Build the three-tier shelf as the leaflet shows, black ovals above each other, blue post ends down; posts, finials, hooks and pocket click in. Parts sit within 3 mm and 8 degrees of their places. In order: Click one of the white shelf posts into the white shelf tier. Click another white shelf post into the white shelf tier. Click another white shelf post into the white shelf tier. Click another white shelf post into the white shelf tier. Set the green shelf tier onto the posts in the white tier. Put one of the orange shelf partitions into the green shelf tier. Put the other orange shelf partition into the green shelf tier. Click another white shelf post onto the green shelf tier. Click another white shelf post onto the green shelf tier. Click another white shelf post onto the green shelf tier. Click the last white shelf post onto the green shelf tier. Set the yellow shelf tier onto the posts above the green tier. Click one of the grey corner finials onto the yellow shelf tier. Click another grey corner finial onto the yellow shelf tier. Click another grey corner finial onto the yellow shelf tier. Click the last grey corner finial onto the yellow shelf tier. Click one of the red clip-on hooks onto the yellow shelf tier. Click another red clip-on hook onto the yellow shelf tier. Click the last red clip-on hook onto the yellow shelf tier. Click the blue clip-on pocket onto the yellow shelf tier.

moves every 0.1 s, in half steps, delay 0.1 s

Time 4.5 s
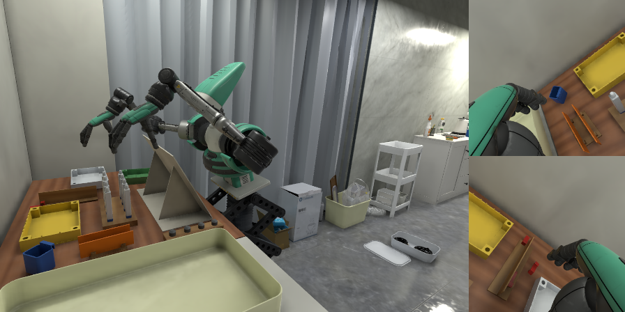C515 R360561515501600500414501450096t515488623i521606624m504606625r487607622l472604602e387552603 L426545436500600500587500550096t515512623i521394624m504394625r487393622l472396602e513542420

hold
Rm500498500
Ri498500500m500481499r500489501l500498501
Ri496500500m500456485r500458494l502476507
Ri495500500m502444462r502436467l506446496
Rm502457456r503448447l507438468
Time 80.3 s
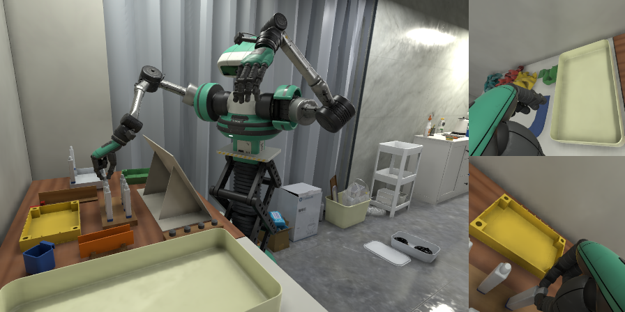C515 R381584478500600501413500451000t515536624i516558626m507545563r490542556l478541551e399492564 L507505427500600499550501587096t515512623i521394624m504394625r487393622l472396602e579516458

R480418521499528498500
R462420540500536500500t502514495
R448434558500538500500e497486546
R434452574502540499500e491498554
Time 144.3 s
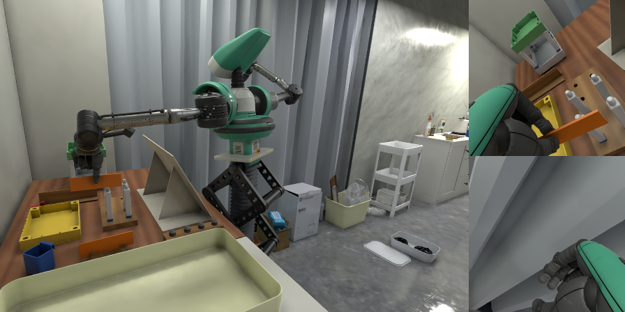C515 R506506696500600500441500581020t515529624i521565626m504564625r488565621l473567609e589503654 L392571440493599510555512417000t515463625i517450625m506455563r490458556l478458551e481517444

L443442583
L440448586
L440454588501502502500
L438456589
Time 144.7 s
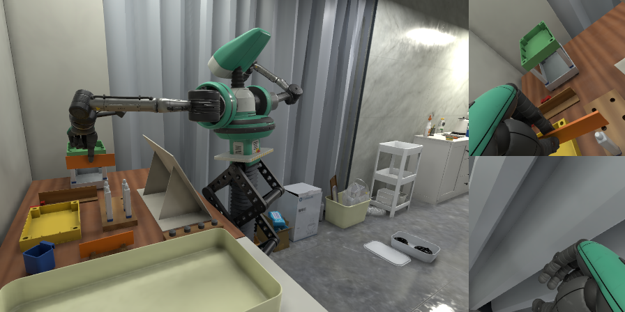C515 R506506696500600500441500581020t515529624i521565626m504564625r488565621l473567609e589503654 L379558458494599510554512417000t515463625i517450625m506455563r490458556l478458551e475513444

L439460591
L440464593
L439468594
L439472594
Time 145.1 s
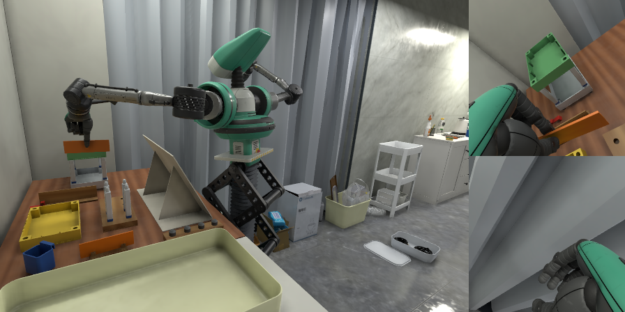C515 R506506696500600500441500581020t515529624i521565626m504564625r488565621l473567609e589503654 L368551474493599510554512416000t515463625i517450625m506455563r490458556l478458551e464512445

L440474596500502500500t503489496i500502498r500499500
L440478596
L438480597
L439484598501500502500
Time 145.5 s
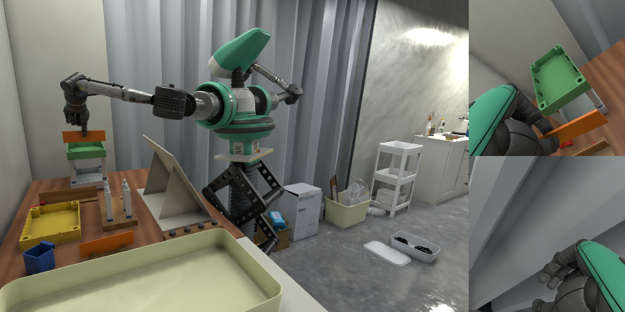C515 R506506696500600500441500581020t515529624i521565626m504564625r488565621l473567609e589503654 L354546496494599510553512416000t516463624i517450625m506455563r490457556l478458551e448512449

L440486600
L440488600
L440492600
L442496599500502503500
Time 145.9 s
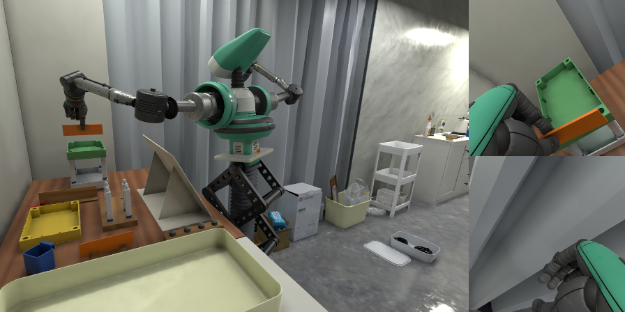C515 R506506696500600500441500581020t515529624i521565626m504564625r488565621l473567609e589503654 L341543516494599511553512416000t516463624i517450625m506455563r490457556l478458551e432516457

L443502600
L443506600
L443514600
L446522598e443506583
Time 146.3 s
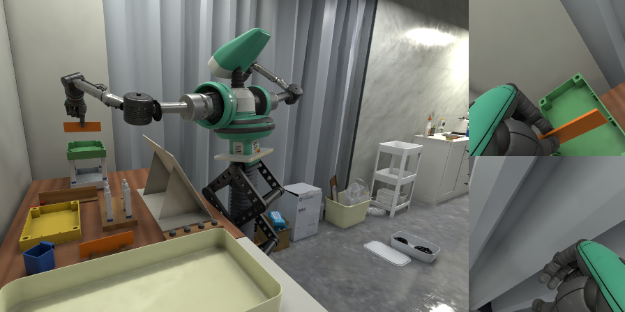C515 R505506696500600500441500581020t515529624i521565626m504564625r488565621l473567609e589503654 L330544536494599511552512415000t516463624i517450625m506455563r490457556l478458551e416520472

L450536593e454506581
L455550582e462508575
L466560563500502503500
L481556535
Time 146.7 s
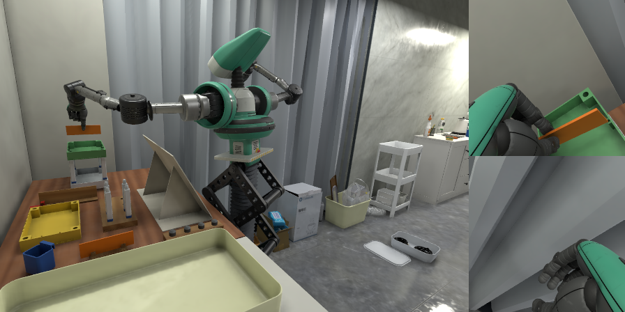C515 R505506696500600500441500581020t515529624i521565626m504564625r488565621l473567609e589503654 L320552554494599510552512415000t516463624i517450625m506455563r490457556l478458551e406521488

L492540513
L498518501
hold
L499500498
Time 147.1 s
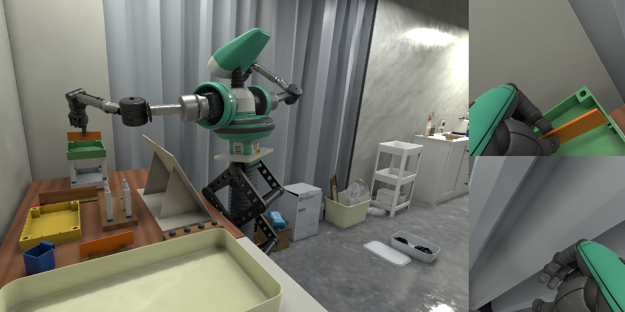C515 R505506696500600500441500581020t515529624i521565626m504564625r488565621l473567609e589503654 L318559558493599510551512415000t516463624i517450625m506455563r490457556l478458551e405524493

hold
hold
hold
L502498499
L501498502496498498500
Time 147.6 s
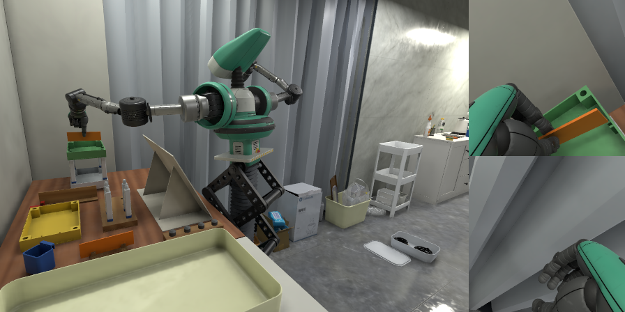C515 R505506696500600500441500581020t515529624i521565626m504564625r488565621l473567609e589503654 L318559558493599510551512415000t516463624i517450625m506455563r490457556l478458551e405524493

L499500506487496495500
L497502509475494493500
L496504512469492490500
L496504512465490488500
